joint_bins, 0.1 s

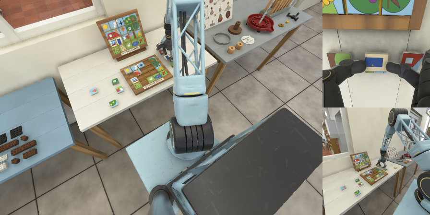R joints 27 45 -4 97 7 36 -31, 681 -346 22, 4 1 -100, 100 -7 4, 39, tips 0 -33 158, 30 111 168, 0 30 160, -30 114 165. Torso joints 472. Camera -7 168 803, 38 -25 -89, -55 -83 0

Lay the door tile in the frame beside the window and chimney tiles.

123 122 127 135 127 126 132 41 128 128 128 128 128 128 128 129 129 128 128 128 128
